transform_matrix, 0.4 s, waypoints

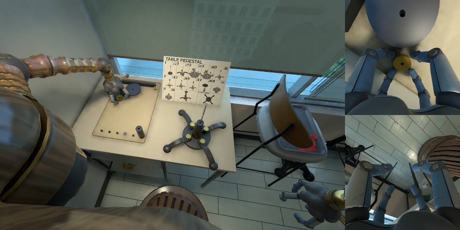R 304 -499 934, 0 0 -100, 0 100 0, 80, tips 0 -50 179, 50 0 179, 0 50 179, -50 0 179. L 634 604 882, 0 0 -100, 18 -98 0, 62, tips 0 41 179, 41 0 179, 0 -41 179, -41 0 179. Base. Camera 101 22 1703, 52 17 -84, 31 -95 0
right matrix: -1.000 0.000 -0.002 0.304 0.000 1.000 0.000 -0.499 0.002 0.000 -1.000 0.934; gripper: 0.080; thumb: 0.000 -0.050 0.179; index: 0.050 0.000 0.179; middle: 0.000 0.050 0.179; ring: -0.050 0.000 0.179
left matrix: 0.984 0.177 0.001 0.634 0.177 -0.984 -0.001 0.604 0.001 0.001 -1.000 0.882; gripper: 0.062; thumb: 0.000 0.041 0.179; index: 0.041 0.000 0.179; middle: 0.000 -0.041 0.179; ring: -0.041 0.000 0.179
base: 0.000 0.000 0.000

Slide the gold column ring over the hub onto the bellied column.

right matrix: -1.000 0.000 -0.002 0.304 0.000 1.000 0.001 -0.499 0.002 0.001 -1.000 0.934; gripper: 0.079
left matrix: 0.984 0.177 0.002 0.634 0.177 -0.984 0.000 0.603 0.002 0.000 -1.000 0.882; gripper: 0.041; thumb: 0.000 0.028 0.179; index: 0.029 0.000 0.179; middle: 0.000 -0.029 0.179; ring: -0.029 0.000 0.179
